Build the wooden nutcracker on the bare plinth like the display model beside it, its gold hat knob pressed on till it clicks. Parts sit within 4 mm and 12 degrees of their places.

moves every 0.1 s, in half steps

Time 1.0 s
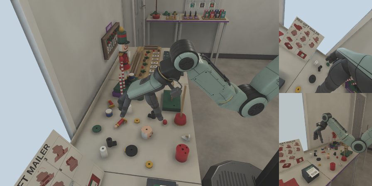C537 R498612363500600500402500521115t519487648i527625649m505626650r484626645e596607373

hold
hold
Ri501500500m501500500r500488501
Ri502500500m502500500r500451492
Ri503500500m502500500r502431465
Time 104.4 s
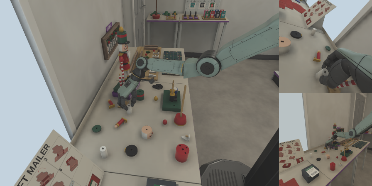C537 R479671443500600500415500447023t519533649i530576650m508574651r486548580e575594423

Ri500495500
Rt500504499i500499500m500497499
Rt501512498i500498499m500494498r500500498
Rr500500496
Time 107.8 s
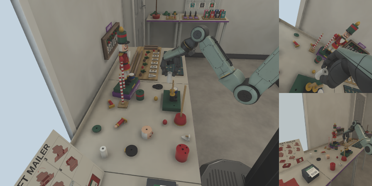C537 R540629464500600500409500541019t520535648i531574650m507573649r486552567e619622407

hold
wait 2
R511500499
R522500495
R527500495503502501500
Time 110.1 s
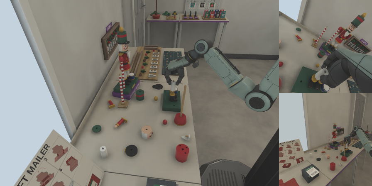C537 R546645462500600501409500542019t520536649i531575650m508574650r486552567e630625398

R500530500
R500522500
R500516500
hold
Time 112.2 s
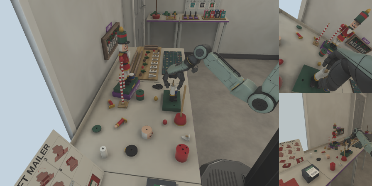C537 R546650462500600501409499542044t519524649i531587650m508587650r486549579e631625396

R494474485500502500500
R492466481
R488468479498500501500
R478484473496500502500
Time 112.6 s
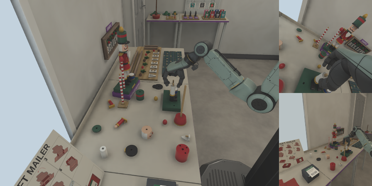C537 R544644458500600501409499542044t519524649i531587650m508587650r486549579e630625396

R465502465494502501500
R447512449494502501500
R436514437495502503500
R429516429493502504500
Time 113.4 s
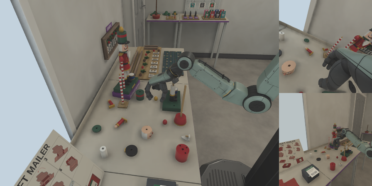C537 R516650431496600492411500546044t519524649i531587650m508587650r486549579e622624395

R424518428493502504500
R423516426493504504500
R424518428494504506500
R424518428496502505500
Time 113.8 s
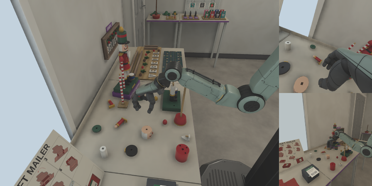C537 R499654415493599488412500548044t519524649i531587650m508587650r486549579e612622393

R423516426495502503500
R421514427
R421516427497502504500
R423516426
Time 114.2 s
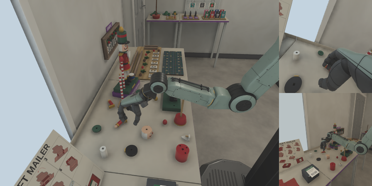C537 R481658399492599485413500549044t519524649i531587650m508587650r486549579e599617390

R424514428
R424514428497500504500
R424516428
R429514434
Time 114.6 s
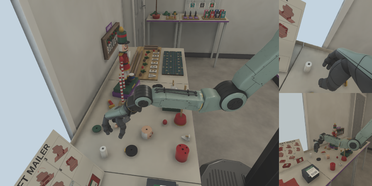C537 R464661382491598484413500550044t519524649i531587650m508587650r486549579e584609384

R439510442498500501500
R456508458
R472506474
R487504489
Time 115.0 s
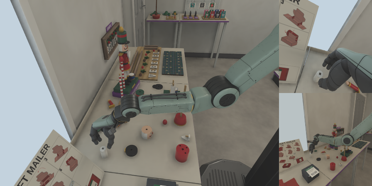C537 R454663372491598484413500549044t519524649i531587650m508587650r486549579e573600380

hold
hold
hold
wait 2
R500504500
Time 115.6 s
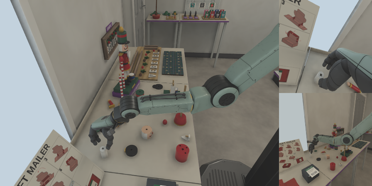C537 R453663372491598484413500550044t519524649i531587650m508587650r486549579e572600380

R502510499
R504510498
R504510498
R502510499
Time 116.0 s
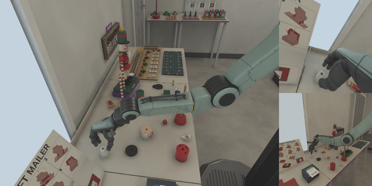C537 R454666372491598484413500550044t519524649i531587650m508587650r486549579e573600379

R499512498
R499512498
R499510498
R499510498498500501500
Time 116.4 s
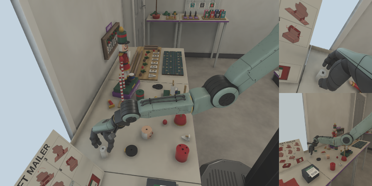C537 R454668371491598484413500550044t519524649i531587650m508587650r486549579e572600379

R499510498
R499510498
R499510498
R499510498
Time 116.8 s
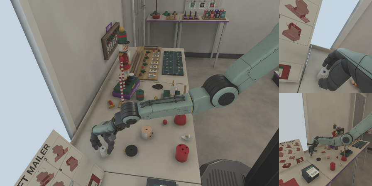C537 R453671371490598483413500550044t519524649i531587650m508587650r486549579e571599379

hold
hold
hold
Rt500504500i500496500m501497500
Rt500505500i500495500m501496500
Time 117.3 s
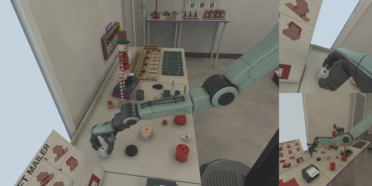C537 R453671371490598483413500550042t519525649i531586650m508587650r486549579e571599379

Rt500505500i500495500m500496500
Rt500504500i500495500m500496500
Rt500504500i500495500m500496500
Rt500504500i500495500m500496500
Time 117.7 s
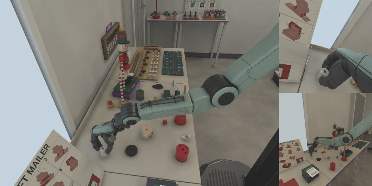C537 R453671371490598483413500550030t520531649i531579650m508581650r486549579e571599379

Rt500504500i500495500m500496500
Rt500505500i500495500m500496500
Rt500501500i500497500m500496500
Rt500499500i499500500m500496501
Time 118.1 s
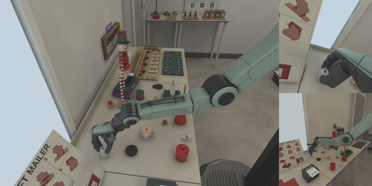C537 R453671371490598483413500550023t519534649i531575650m508576650r486549579e571599379

Rm500499500
Rt501509498i499495499m500499499
Rt501515497i499492498m500497498r500500496
Rt501513497i500493498
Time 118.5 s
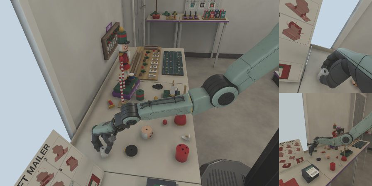C537 R453671371490598483413500550021t519535649i531575650m508575650r486549578e571599379

R500496500t501512497i499493498m499495498
R500486500t502512497i499492498r500500497
R500478500r500500497
R500474500t502513497r500501497
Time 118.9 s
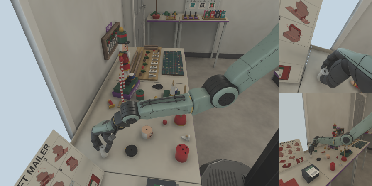C537 R453669371490598483413500549020t519536649i531575651m508575649r486549574e572599379

R507476508r500501497
R516482521500498500500i498492497r500501497
R530486538t502514496i498491497r500501497
R542482552500498500500t502515496m500495498r500501497
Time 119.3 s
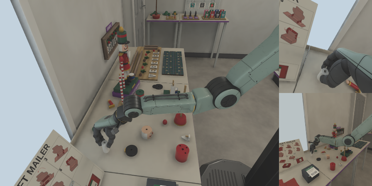C537 R457664375490598483413500549020t519536649i531575650m507575649r486550570e577604382

R553480564t502516496i499490497m500494498r500501498
R560478572500498500500r500501499
R563476577502496499500
R563474577t503516495i498490497m500494497
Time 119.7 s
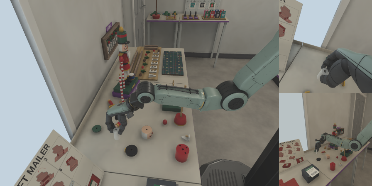C537 R470659390490598483412499547019t519536649i532574650m508575649r486551568e590613388

R563474577499496498500
R563476577499496498500
R563476577499496498500
R565474576
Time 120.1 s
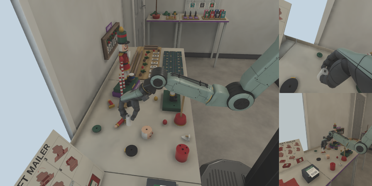C537 R484653407491598483411499545019t519536648i531575650m508574649r486551568e601618394

R565474576500496500500
R563474577
R563474577501496497500
R565474576501496497500
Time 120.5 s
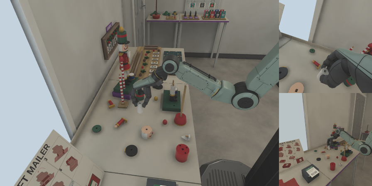C537 R499647423491598483409499542019t520536648i531575650m508574649r486551568e610621398

R565474576499496498500
R565474576499496498500
R563474577499496498500
R563474577501496497500
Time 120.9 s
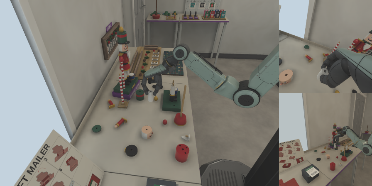C537 R513642440491598482408499539019t520536648i531575650m508574649r486551568e615622402

R563474577502496499500
R563474577500496500500
R566474578499496498500t502516496i498489497m500495499
R565472576501496497500
